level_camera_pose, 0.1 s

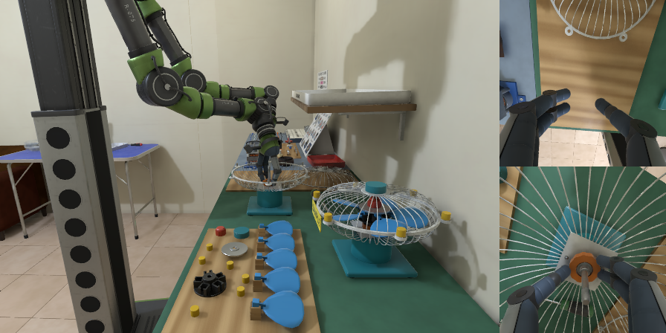R 58 303 969, 1 100 1, -43 0 90, 37, tips 0 -26 145, 12 28 147, -12 28 146. L 79 264 1303, 0 100 -1, -7 -1 -100, 36, tips 0 27 146, 12 -26 146, -12 -26 147. Base. Camera 407, -1 25 97, 100 3 0
R514576492501600501457500590037t500500500i500500500m500500500 L520566576500600499493499400036t500500500i500500500m500500500 B500500500

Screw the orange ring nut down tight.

R514575492500600499513501599022t500511497i500489498m500489497 L520566576500600500493500400035i500501500
